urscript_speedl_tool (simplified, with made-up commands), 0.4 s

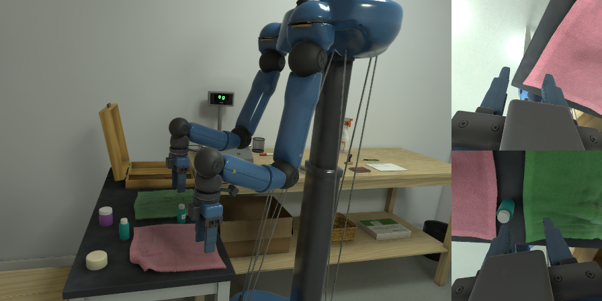R -154 428 1090, 0 100 0, -47 0 88, 48. L -32 447 743, 0 100 0, -47 0 88, 48. Base. Camera 553, 1 25 97, 100 -5 0

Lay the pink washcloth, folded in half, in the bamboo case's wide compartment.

right: speedl(in_tool([0.039, -0.057, 0.003, 0.01, 0.00, -0.73]), a=5)
right: rq_move(126)
left: speedl(in_tool([0.029, 0.038, 0.027, 0.01, -0.01, -0.70]), a=5)
left: rq_move(124)
set_base([0.000, -0.001, -0.001])
